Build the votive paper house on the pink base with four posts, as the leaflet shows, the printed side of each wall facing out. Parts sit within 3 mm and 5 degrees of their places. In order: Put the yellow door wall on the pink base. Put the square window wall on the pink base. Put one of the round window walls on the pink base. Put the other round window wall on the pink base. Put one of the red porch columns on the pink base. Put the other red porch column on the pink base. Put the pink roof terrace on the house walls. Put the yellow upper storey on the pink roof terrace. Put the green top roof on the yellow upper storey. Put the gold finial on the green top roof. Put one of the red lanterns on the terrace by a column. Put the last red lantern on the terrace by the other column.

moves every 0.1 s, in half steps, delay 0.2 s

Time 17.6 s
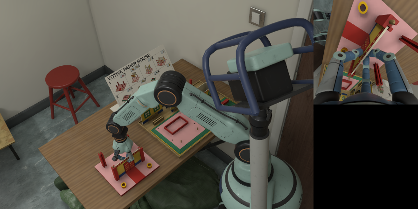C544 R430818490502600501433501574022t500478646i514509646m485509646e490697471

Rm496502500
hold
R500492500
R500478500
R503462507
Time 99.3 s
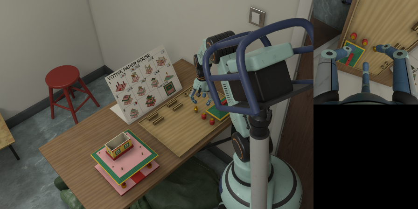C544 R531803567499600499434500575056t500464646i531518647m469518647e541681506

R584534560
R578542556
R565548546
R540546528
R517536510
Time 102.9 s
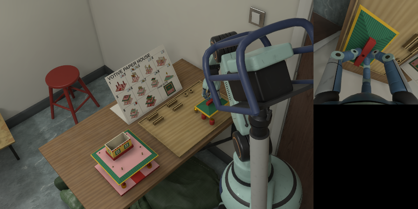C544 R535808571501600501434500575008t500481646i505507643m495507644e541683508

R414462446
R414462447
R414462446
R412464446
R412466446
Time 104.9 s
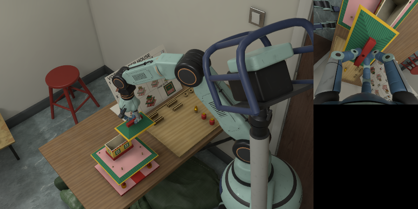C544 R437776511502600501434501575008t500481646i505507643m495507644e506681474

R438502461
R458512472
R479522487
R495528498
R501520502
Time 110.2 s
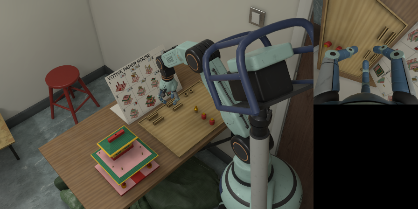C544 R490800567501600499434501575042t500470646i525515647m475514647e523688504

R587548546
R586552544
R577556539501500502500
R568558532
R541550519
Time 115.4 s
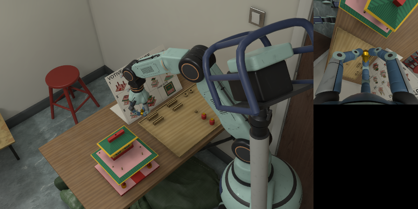C544 R448776522501600500434501575016t500484646i514508646m486508646e511678477

R419480432
R422484433
R434492443
R452502460
R473514477
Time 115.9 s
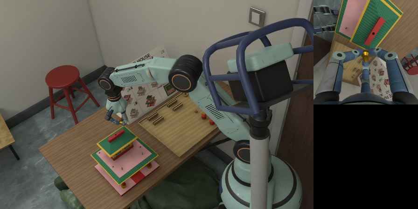C544 R426770503501600500434501575016t500484646i514508646m486508646e501685472

R490526491
R499524498i482490489
R500512500
hold
hold
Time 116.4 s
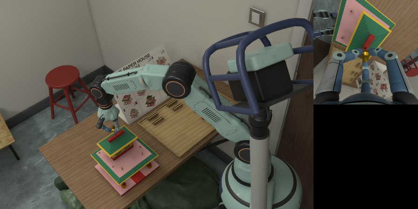C544 R421775499501600500434501575016t500484646i514508646m486508646e498687471

hold
R503502501501500502500
R505506502
R505508502
R503510501
R500512500
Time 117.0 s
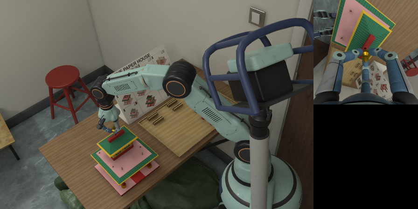C544 R421776499500600500434500575016t500484646i514508646m486508646e498687471

R500514500
R500514500
R500514500
R500514500
R500514500
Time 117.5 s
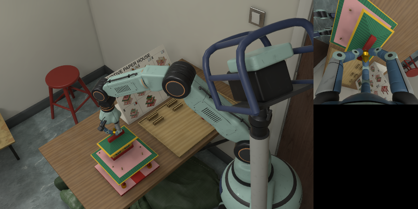C544 R421779499500600500434500575016t500484646i514508646m486508646e498688472

hold
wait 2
Rt500512494i486492492m515491491
Rt500504498i495497498m505497497
Rt500499500i501500500m499500500
R500502500t500497500i503502500m497501500
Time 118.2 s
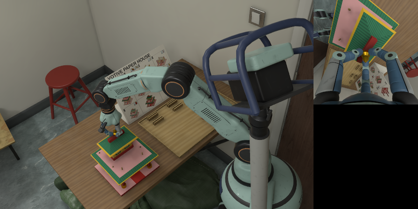C544 R421781499500600500434500575016t500484646i514508646m486508646e497688472

Rt500495500i504502500m496502500
Rt500486500i512507500m487508500
Rt500488500i512507500m485509500
Rt500493501i511507501m487508500
Ri504503500m496503500
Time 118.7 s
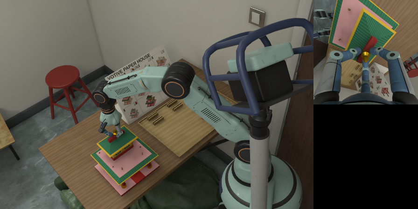C544 R421782499500600500434500575036t500473646i522512646m478512646e497688472

Rm501500500
R500496500i499499500m503498500
R500484500
R503466501
R514442507
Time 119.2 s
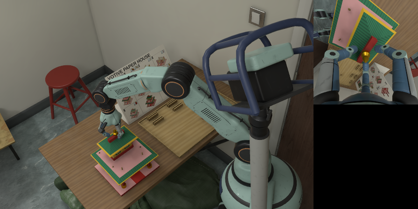C544 R421781499500600500434500575048t500469647i528516646m472516646e497688472

R528426514
R556432528501500502500
R580450540
R592474548
R596494551502500499500
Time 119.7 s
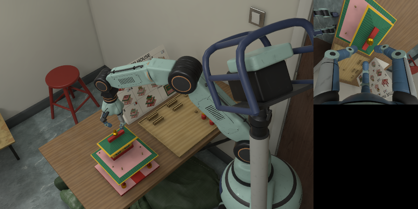C544 R430765504499600501434499575047t500469647i528516646m472515646e510678471

R597508550
R597516550
R597526548502500499500
R595532549
R592536548
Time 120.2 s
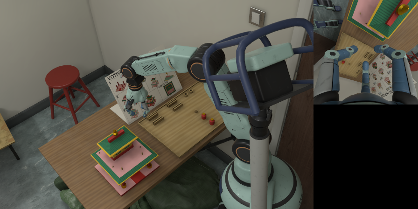C544 R457766517498600501434498575047t500469647i528516646m472515646e525669471

R591540546502500499500
R591544544503500501500
R591548544
R589550545
R586552544502500499500
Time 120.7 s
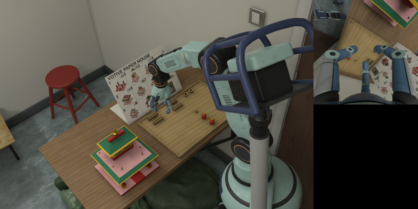C544 R482777529497600502434496575047t500469647i528516646m472515646e532667474

R586556544
R585556542503500501500
R585558542
R583560543
R583562541502500499500
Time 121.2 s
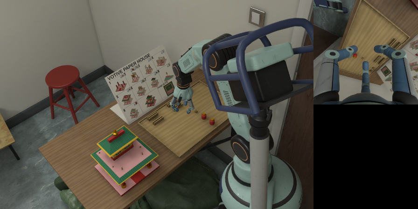C544 R506792541496600503434495575047t500469647i528516646m472515646e535670485

R581562542
R580566540
R577570539503500501500
R569572534
R557570528
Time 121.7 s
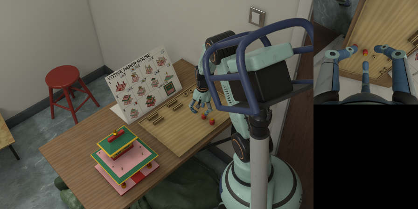C544 R528810552495600504433494574047t500469647i528516646m472515646e540678502

R534556518
R514540507
R504522500
hold
R500500500
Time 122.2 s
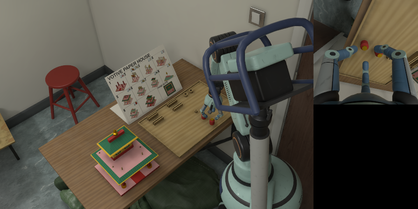C544 R539825557495600504433493574047t500469647i528516646m472515646e543687513

hold
hold
R500510500
R499522498502502499500
R497532499
R497536499
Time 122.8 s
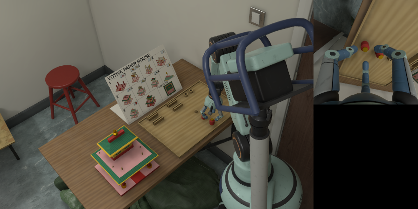C544 R539827557495600505434493575047t500469647i528516646m472515646e542688514

R500532500
R500524500
R499514498
R500504500
hold
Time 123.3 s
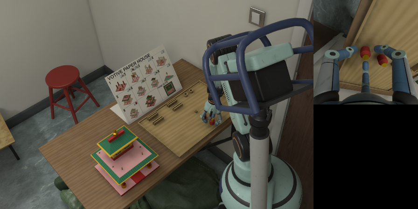C544 R539835557496600506434493575047t500469647i528516646m472515646e541693519

hold
Rt500507500i495498501m504498501
Rt500512500i490495501m510495501
Rt500506500i490494500m510495500
Rt500506500i494497500m505497500
Rt500504499i496497498m504498498
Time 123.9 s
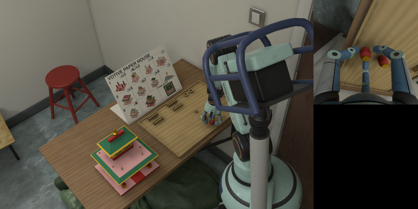C544 R539835557496600506434493575033t500477647i522513647m478513647e541693519

Rt500511496i488493494m511493494
R500498500t500516492i481489489m519489489
R497484499
R494468496t500514493i484491491m517490491
R477450482i483491491
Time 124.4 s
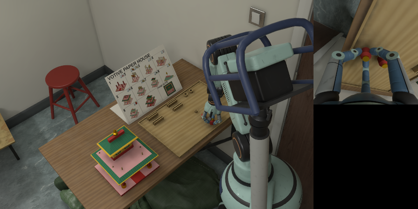C544 R539834557496600506434493575022t500482646i516509646m483510645e541692518

R456440464i483490490
R437440449500502500500m518489490
R425450441
R419456439498502501500
R419460437498504501500
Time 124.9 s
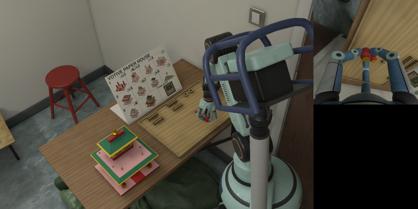C544 R528820549496600506435492575022t500482646i516509646m483510645e536680503

R419464437
R418466435498502501500
R415466434498502501500
R416466436498502501500
R416468436498504501500t500514493i482491490
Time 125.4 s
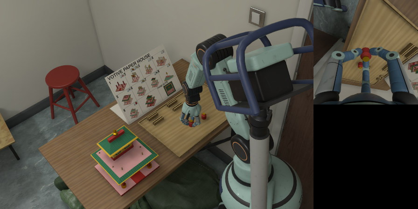C544 R505810531496600506437493577022t500482646i516509646m483510645e528673486

R415472434
R415472434499502503500
R415474434499504503500
R415476434
R413478433498502501500
